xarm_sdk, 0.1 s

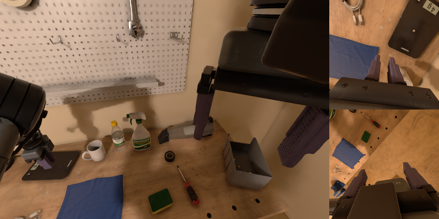R 392 -9 1443, 0 0 -100, 0 -100 0, 94. L 359 624 1050, -2 1 -100, 77 64 -1, 22. Base. Camera 241 35 1577, 75 32 -58, 39 -92 0
right.set_servo_cartesian([392.0, -8.6, 1442.7, 180.0, 0.0, 0.0])
right.set_gripper_position(850)
left.set_servo_cartesian([358.6, 624.1, 1049.6, -179.7, -1.1, 129.7])
left.set_gripper_position(197)
base.move(0.0, 0.0, 0.0)

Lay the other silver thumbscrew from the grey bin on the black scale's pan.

right.set_servo_cartesian([392.1, -8.7, 1442.4, 180.0, 0.0, -0.1])
left.set_servo_cartesian([358.9, 573.2, 1055.3, -178.5, -0.9, 129.5])
base.move(0.1, -0.2, 0.0)
